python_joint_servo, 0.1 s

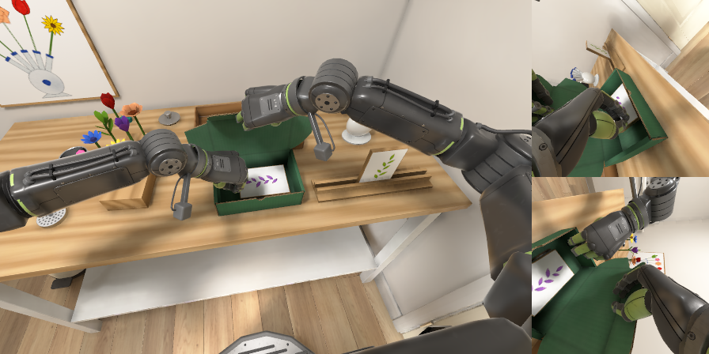R joints 70 45 -65 109 65 -51 -42, 560 -92 1028, 71 -1 -71, 1 100 -1, 12, tips 15 34 124, 24 60 126, 6 60 125, -10 40 66, -22 39 59. L joints 77 31 -90 101 73 -44 -26, 486 -10 897, 35 0 -94, 2 100 1, 0, tips 16 -44 123, 25 -52 126, 6 -50 125, -10 -41 60, -21 -40 55. Torso joints 421. Base. Camera 100 -16 1385, 63 -13 -77, -20 -98 0
right.servo_j([1.227, 0.777, -1.128, 1.894, 1.140, -0.892, -0.738])
right.gripper.move(0.012)
right.move_thumb(0.015, 0.034, 0.124)
right.move_index(0.024, 0.060, 0.126)
right.move_middle(0.006, 0.060, 0.125)
right.move_ring(-0.010, 0.040, 0.066)
right.move_little(-0.022, 0.039, 0.059)
left.servo_j([1.340, 0.534, -1.573, 1.757, 1.274, -0.770, -0.446])
left.gripper.move(0.000)
left.move_thumb(0.016, -0.044, 0.123)
left.move_index(0.025, -0.052, 0.126)
left.move_middle(0.006, -0.050, 0.125)
left.move_ring(-0.010, -0.041, 0.060)
left.move_little(-0.021, -0.040, 0.055)
torso.move(0.421)
base.move(0.000, 0.000, 0.000)

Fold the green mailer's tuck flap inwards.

right.servo_j([1.263, 0.767, -1.118, 1.879, 1.223, -0.950, -0.736])
right.move_thumb(0.015, 0.033, 0.124)
right.move_index(0.023, 0.061, 0.126)
right.move_little(-0.021, 0.039, 0.060)
left.servo_j([1.353, 0.537, -1.565, 1.768, 1.284, -0.786, -0.440])
left.move_thumb(0.015, -0.046, 0.122)
left.move_index(0.024, -0.050, 0.125)
left.move_ring(-0.010, -0.041, 0.059)
